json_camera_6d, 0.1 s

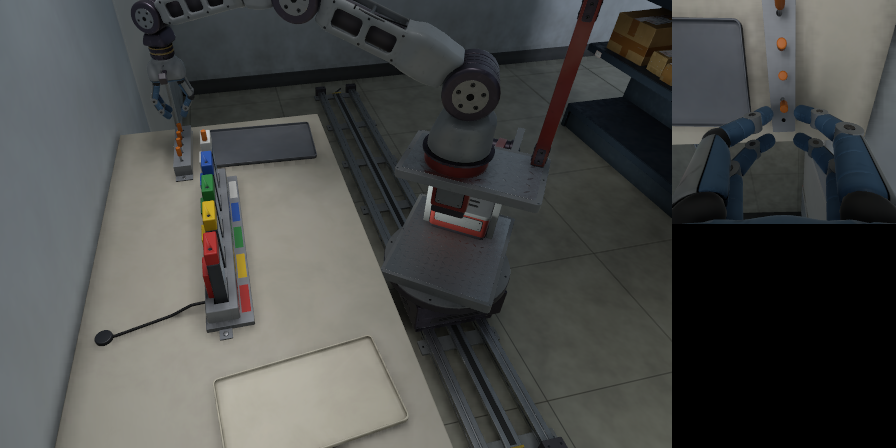R -437 -312 1302, 0 76 65, -98 14 -16, 22, tips 18 -19 146, 18 19 147, -18 19 147, -18 -19 147. Base. Camera 744, 0 -75 -66
{"arm": {"position": [-0.437, -0.312, 1.302], "rotation": [0.213, 0.637, -0.741, -0.977, 0.139, -0.161], "gripper": 0.022, "thumb": [0.018, -0.019, 0.146], "index": [0.018, 0.019, 0.147], "middle": [-0.018, 0.019, 0.147], "ring": [-0.018, -0.019, 0.147]}, "base": [0.000, 0.000, 0.000]}

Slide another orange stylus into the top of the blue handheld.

{"arm": {"position": [-0.441, -0.309, 1.311], "rotation": [0.212, 0.640, -0.738, -0.977, 0.137, -0.162], "gripper": 0.022, "thumb": [0.018, -0.019, 0.146], "index": [0.018, 0.019, 0.147], "middle": [-0.018, 0.019, 0.147], "ring": [-0.018, -0.019, 0.147]}, "base": [0.000, 0.000, 0.000]}
